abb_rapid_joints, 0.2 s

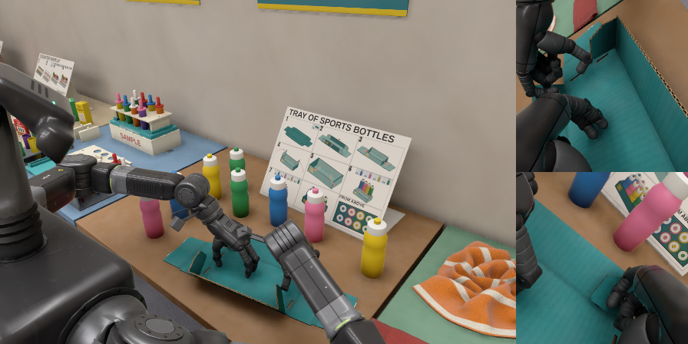R joints 60 40 -64 112 40 -75 52, 498 -109 17, -1 7 -100, 97 23 1, 29, tips 16 16 107, 16 76 107, 6 43 74, -10 40 66, -22 39 60. L joints 81 37 -87 104 85 -50 -12, 447 29 17, 0 0 -100, -24 97 -1, 68, tips 15 -3 124, 24 -88 125, 6 -84 125, -10 -40 61, -21 -39 55. Torso joints 242. Base. Camera -103 -510 699, 68 56 -48, 61 -79 -4
T_ROB_R: MoveAbsJ [60.3,40.1,-63.6,112.4,40.2,-74.8,52.5], vmax, fine, tool0;
T_ROB_R: g_MoveTo 28.7;
T_ROB_R: Set_thumb [15.9,15.7,107.2];
T_ROB_R: Set_index [16.3,75.6,106.9];
T_ROB_R: Set_middle [6.4,43.3,74.3];
T_ROB_R: Set_ring [-10.0,40.1,66.1];
T_ROB_R: Set_little [-21.6,39.4,59.8];
T_ROB_L: MoveAbsJ [80.6,37.0,-87.4,103.8,84.8,-50.1,-12.4], vmax, fine, tool0;
T_ROB_L: g_MoveTo 67.8;
T_ROB_L: Set_thumb [14.7,-3.1,124.2];
T_ROB_L: Set_index [24.2,-88.1,125.3];
T_ROB_L: Set_middle [6.0,-83.9,124.6];
T_ROB_L: Set_ring [-9.5,-40.0,60.9];
T_ROB_L: Set_little [-20.6,-39.3,55.2];
Set_torso [242.0];
Set_base [0.0,0.0,0.0];

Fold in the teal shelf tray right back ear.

T_ROB_R: MoveAbsJ [62.5,41.0,-62.0,113.2,43.5,-76.9,51.3], vmax, fine, tool0;
T_ROB_R: g_MoveTo 29.8;
T_ROB_R: Set_thumb [16.0,15.9,107.1];
T_ROB_R: Set_index [16.3,78.0,107.9];
T_ROB_R: Set_middle [6.2,43.6,74.2];
T_ROB_R: Set_ring [-10.0,40.1,66.2];
T_ROB_R: Set_little [-21.4,39.4,59.9];
T_ROB_L: MoveAbsJ [79.4,37.0,-88.2,103.2,84.0,-49.3,-12.9], vmax, fine, tool0;
T_ROB_L: g_MoveTo 52.9;
T_ROB_L: Set_thumb [14.7,-8.6,124.6];
T_ROB_L: Set_index [23.6,-86.5,126.1];
T_ROB_L: Set_middle [6.0,-86.4,125.3];
T_ROB_L: Set_ring [-9.7,-40.1,60.6];
T_ROB_L: Set_little [-20.6,-40.3,54.7];
Set_base [-0.1,-0.2,0.0];
